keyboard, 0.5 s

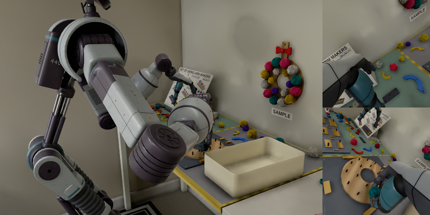R 160 554 1226, -1 100 0, 44 0 90, 24, tips 22 36 153, 34 81 154, 9 81 154. L 112 468 1675, 0 100 1, -89 0 -45, 119, tips 21 14 152, 30 -130 154, 6 -130 154. Base. Camera 620, -1 29 96, 100 5 0

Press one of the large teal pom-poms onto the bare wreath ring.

R> d1 f11 x16 thumb 0 4 -2 index 0 -3 -1 middle 0 -2 -1
